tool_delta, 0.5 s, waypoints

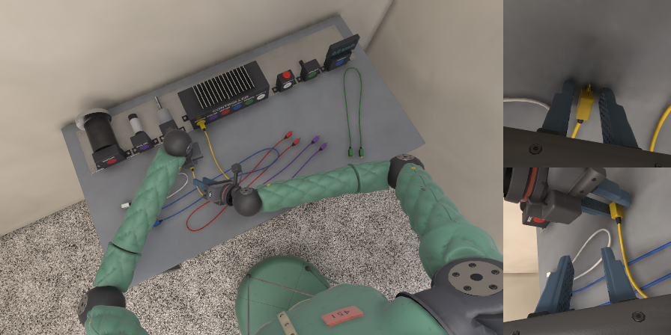R -162 1044 245, -75 51 42, 64 70 31, 31. L -219 1128 336, 1 100 0, 94 -1 34, 28. Base. Camera 1141, 1 96 27, 100 -1 0

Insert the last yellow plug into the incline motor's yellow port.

L500500498500500500472 B500500500
